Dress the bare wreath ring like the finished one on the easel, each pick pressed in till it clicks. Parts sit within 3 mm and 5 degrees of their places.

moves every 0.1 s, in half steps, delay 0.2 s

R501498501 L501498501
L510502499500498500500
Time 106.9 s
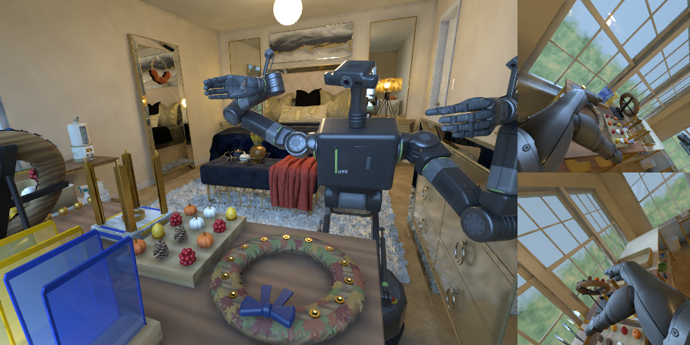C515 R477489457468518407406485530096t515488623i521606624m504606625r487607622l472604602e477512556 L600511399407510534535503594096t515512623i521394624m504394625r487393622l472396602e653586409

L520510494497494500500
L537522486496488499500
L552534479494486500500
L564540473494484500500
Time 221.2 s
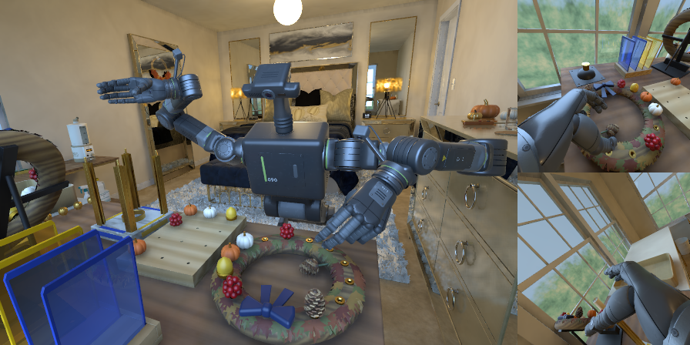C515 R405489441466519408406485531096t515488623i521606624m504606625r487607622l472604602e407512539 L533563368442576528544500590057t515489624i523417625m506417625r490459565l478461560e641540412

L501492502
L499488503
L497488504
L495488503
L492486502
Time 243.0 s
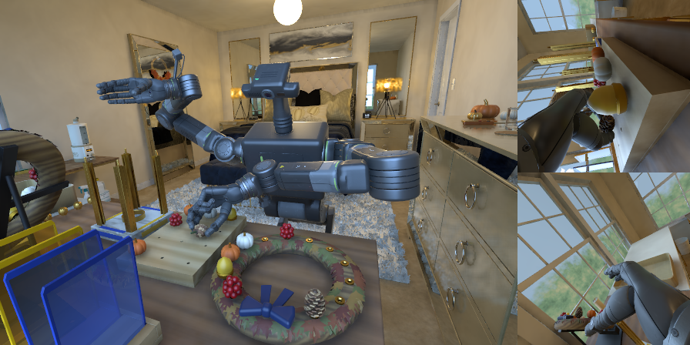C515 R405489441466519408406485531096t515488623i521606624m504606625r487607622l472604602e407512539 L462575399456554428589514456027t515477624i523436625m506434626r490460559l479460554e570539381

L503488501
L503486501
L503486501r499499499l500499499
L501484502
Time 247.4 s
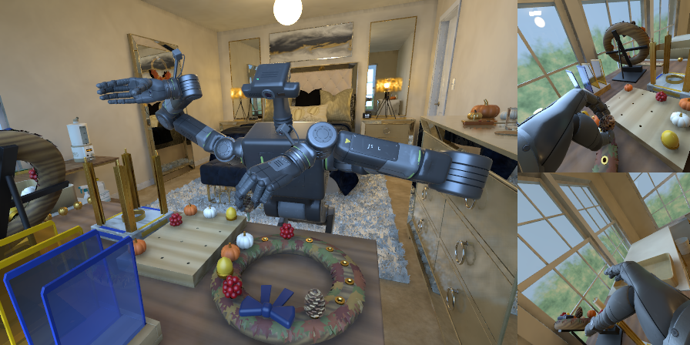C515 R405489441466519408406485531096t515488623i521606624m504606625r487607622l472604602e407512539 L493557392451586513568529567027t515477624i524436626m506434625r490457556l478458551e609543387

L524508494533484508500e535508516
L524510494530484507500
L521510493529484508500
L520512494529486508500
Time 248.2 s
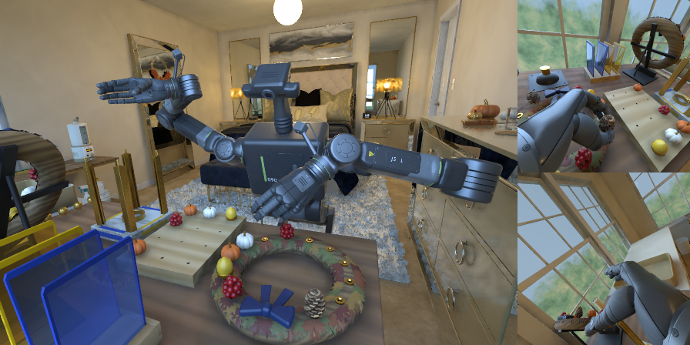C515 R405489441466519408406485531096t515488623i521606624m504606625r487607622l472604602e407512539 L501560390437569534549502587027t515477624i524436626m506434625r490457556l478458551e620548393

L509512500518490504500
L507512501513492504500
L504510500
L504510500503500501500
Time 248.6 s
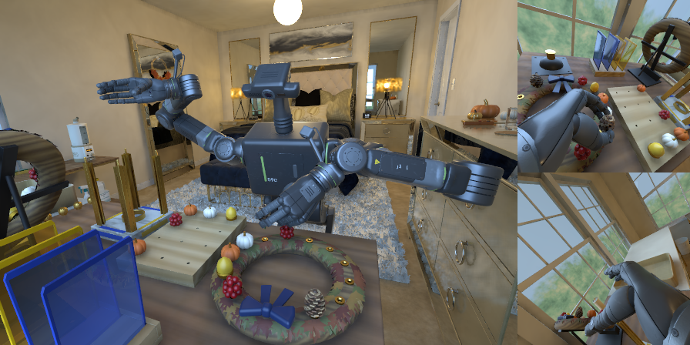C515 R405489441466519408406485531096t515488623i521606624m504606625r487607622l472604602e407512539 L502563389432562539543491590027t515477624i524436626m506434625r490457556l478458551e623551395

L504508500
L503508501
L503508501
L501506502
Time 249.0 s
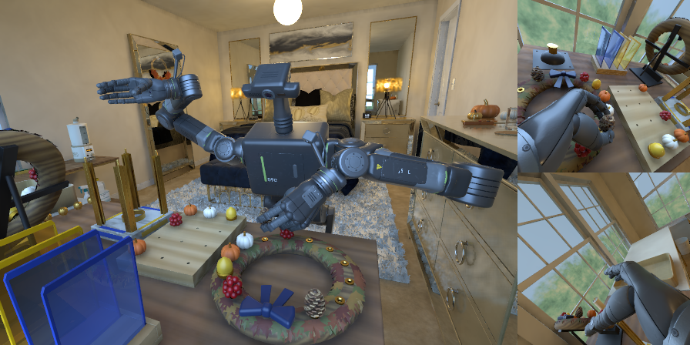C515 R405489441466519408406485531096t515488623i521606624m504606625r487607622l472604602e407512539 L503565389430559540542488590027t515477624i524436626m506434625r490457556l478458551e624552396

L503504501
L501502502
L501502502
hold
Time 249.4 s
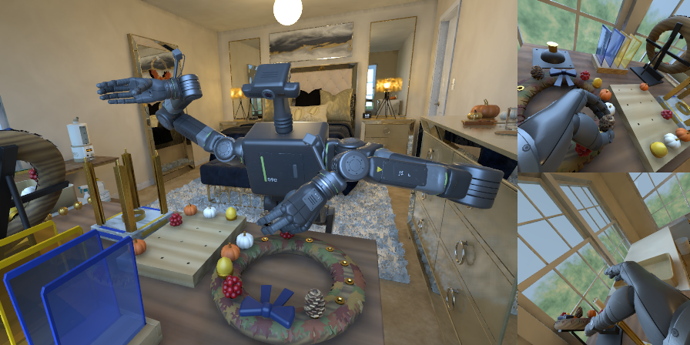C515 R405489441466519408406485531096t515488623i521606624m504606625r487607622l472604602e407512539 L503567389430560540542488590027t515477624i524436626m506434625r490457556l478458551e624553396

L501500502
hold
hold
hold
hold
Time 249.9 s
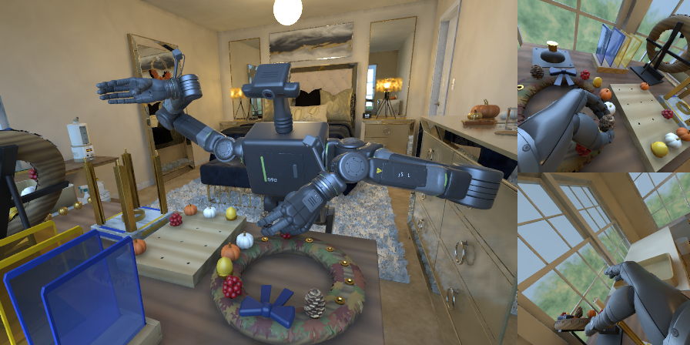C515 R405489441466519408406485531096t515488623i521606624m504606625r487607622l472604602e407512539 L503567389430560540542488590027t515477624i524436626m506434625r490457556l478458551e624553396

L498500501493500499500
L496502500488500499500
L496506500488500499500
L500508500
L501510502
L501512502t501488498i498506499
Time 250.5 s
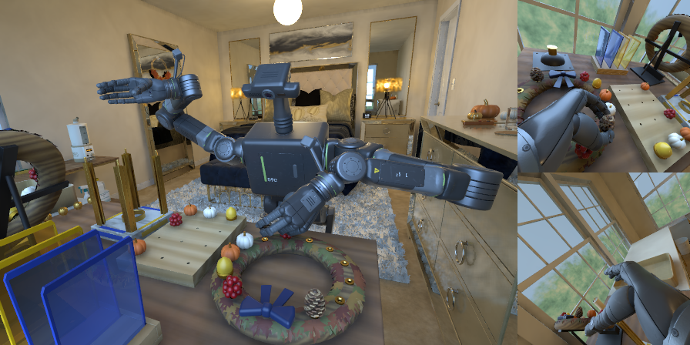C515 R405489441466519408406485531096t515488623i521606624m504606625r487607622l472604602e407512539 L502568389431562537542493591027t515477624i524436626m506434625r490457556l478458551e624554396

L501512502
L501512502
L503508501
hold
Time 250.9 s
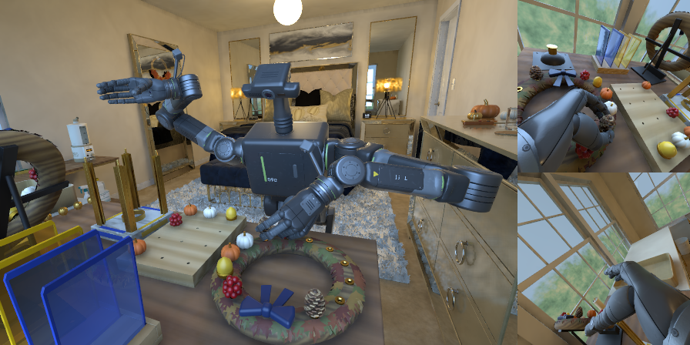C515 R405489441466519408406485531096t515488623i521606624m504606625r487607622l472604602e407512539 L502571389431562536542494591027t515477624i523436626m506434625r490457556l478458551e624554396

hold
hold
hold
hold
L501500502
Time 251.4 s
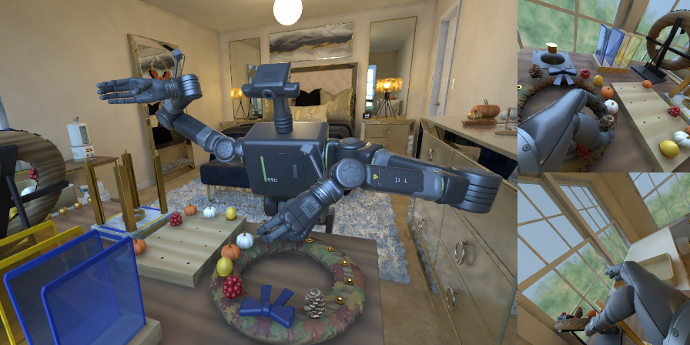C515 R405489441466519408406485531096t515488623i521606624m504606625r487607622l472604602e407512539 L502572389431562536542494591027t515477625i523436626m506434625r490457556l478458551e624555396

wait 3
Lt501484496i499508497m500509496r500500501
L501504502t502475493i499513496m500513494
L501508502t502471491i498514495m500515493
L501512502t502470490i498515495m500515493
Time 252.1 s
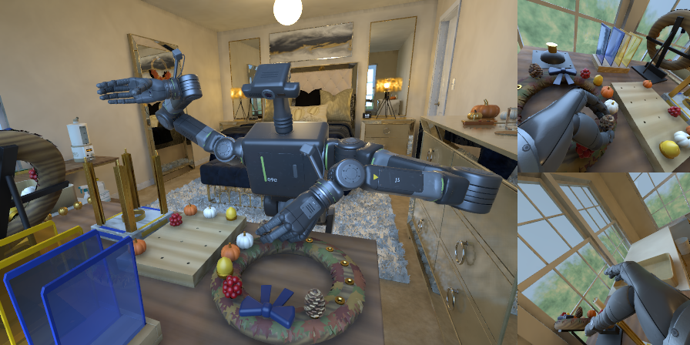C515 R405489441466519408406485531096t515488623i521606624m504606625r487607622l472604602e407512539 L502572389431562536542494591027t515477624i523436626m506434625r490457556l478458551e624555396

L501510502r500500499
L501512502m499515494
L501516502
L501520502
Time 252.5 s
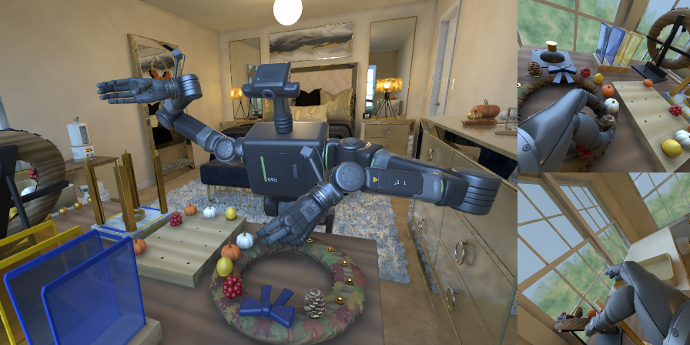C515 R405489441466518408406485531096t515488623i521606624m504606625r487607622l472604602e407512539 L502574389431562536542494591026t515476624i524436626m507435625r490457556l478458551e624556396

L502522504
L500498500500500500500
L501498502501500497500
hold
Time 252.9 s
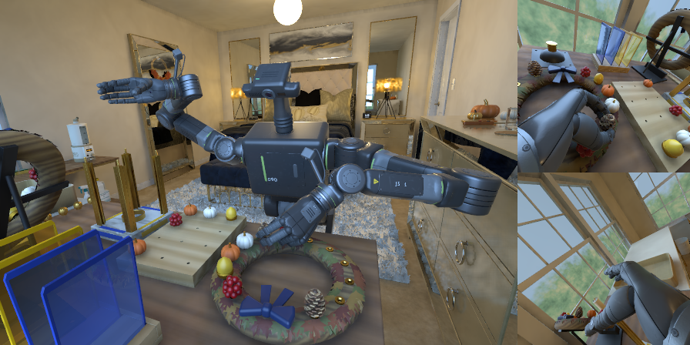C515 R405489441466518408406485531096t515488623i521606624m504606625r487607622l472604602e407512539 L502574389430562536542495591026t517476624i524436626m507435625r490457556l478458551e625557397

L501500502t503470490m499514495
hold
hold
L499500503502498499500t502475492i498513496m499512495
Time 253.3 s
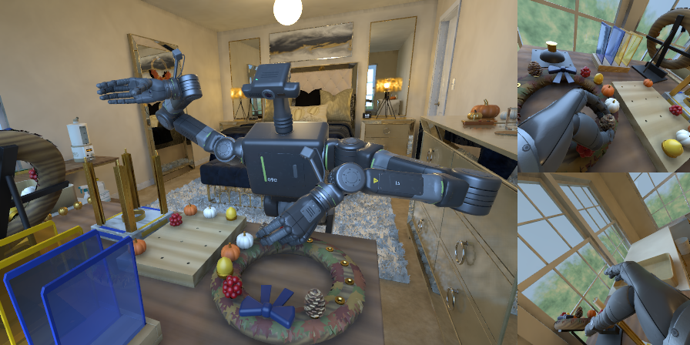C515 R405489441466519408406485531096t515488623i521606624m504606625r487607622l472604602e407512539 L502574389430562536542494591026t516476624i524436626m507435625r490457556l478458551e624556396

L499496503t501489498i499506499m499505499
L499484503502500499500t500501500i500499500m500499500
L499468503i500499500
L495442503t501501500i500498500m501498500
L487426502t501502500i500497500m500498500
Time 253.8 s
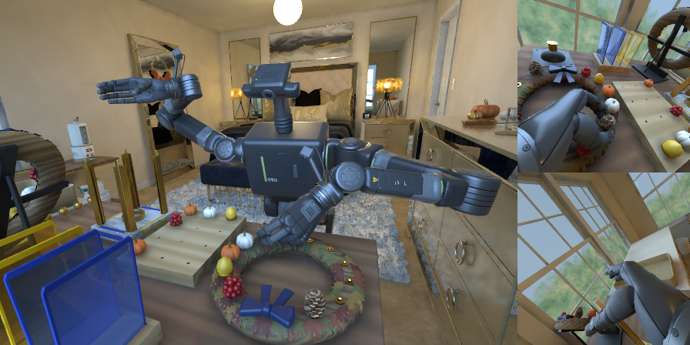C515 R405489441466519408406485531096t515488623i521606624m504606625r487607622l472604602e407512539 L502574389431562536541493591028t515477625i524436626m507434626r490457556l478458551e624556396

L459424499t500505500i500492500m500495500r500501502l500501501
L426436495499500498500t500509500i500488500m499490500r500503503l501503503e413470448
R500500500 L398458494496500497500t499512500i500485500m499486500r500502506l501502505e388472443
L389478494495500494500i500488500m499487500r500501504e378476450
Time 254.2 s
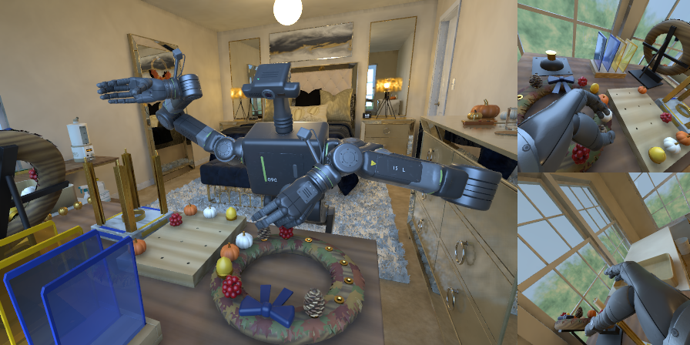C515 R405489441466518408406485531096t515488623i521606624m504606625r487607622l472604602e407512539 L499562389431562536541493591033t516479624i524432626m507431626r490457556l478459551e619552392

L386492493493500495500r500500503e376482460
L385494494492502493500r500500502l500500502
L385498494492502493500r500500502
L385496494492500493500r500500502l500500502
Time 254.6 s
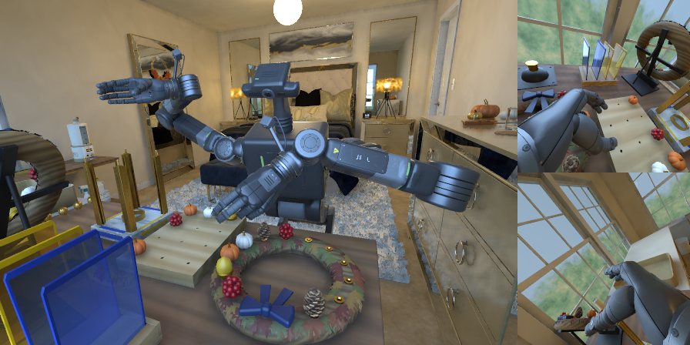C515 R405489441466519408406485531096t515488623i521606624m504606625r487607622l472604602e407512539 L479556387433566535542494591059t515490625i524417626m506416626r490459561l479461556e597547383

L386496493490500494500r500500502
L386496493490500494500r500500502l500500502e383476508
L386500493492500493500r500500502e383476517
L389506494492500493500e387480525
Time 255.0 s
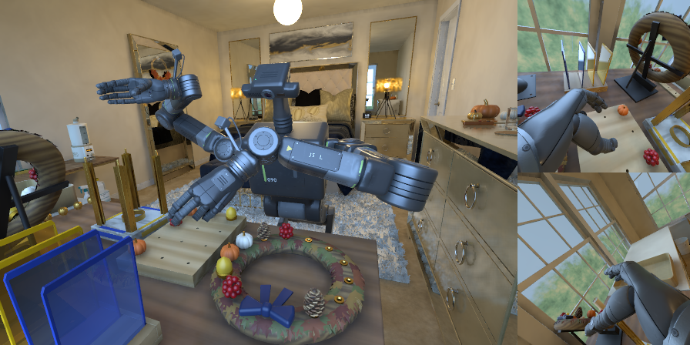C515 R405489441466519408406485531096t515488623i521606624m504606625r487607622l472604602e407512539 L456556386437571533543497590061t515491624i524416626m506416625r490459564l478461558e573544380

L407520494492500493500
L427534495493500495500
L460538496
L483532498498500501500
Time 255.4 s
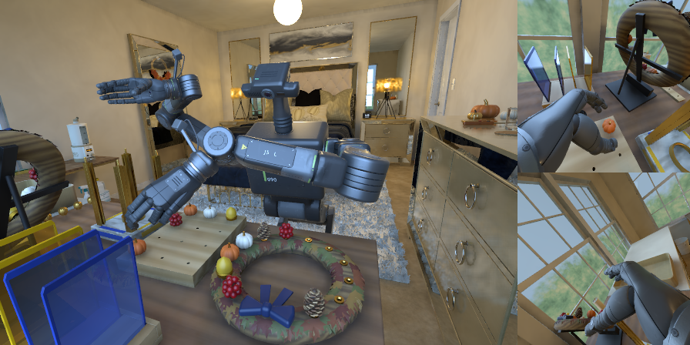C515 R405489441466519408406485531096t515488623i521606624m504606625r487607622l472604602e407512539 L435558385441576529544499590061t515491624i524416626m506415625r490459566l478461559e552540384

L497520499
hold
hold
hold
